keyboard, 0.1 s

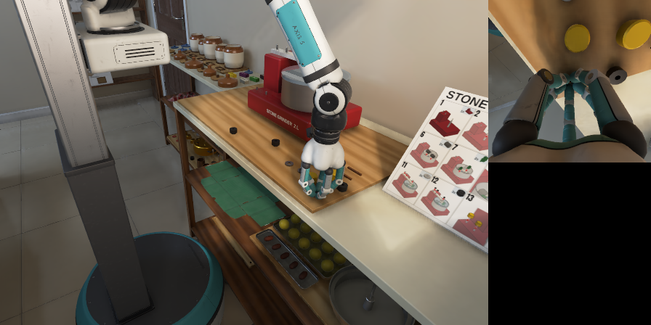R 188 477 636, 0 100 1, 69 1 -72, 11, tips 0 -12 145, 13 -5 146, 8 11 145, -9 12 146, -14 -4 146. Base. Camera 1347, 0 53 85, 100 0 0

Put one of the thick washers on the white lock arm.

> d1 r10 w12 q1 x11 thumb 0 1 0 index -1 0 -1 middle -1 -1 -1 ring 1 -1 -1 little 1 0 -1
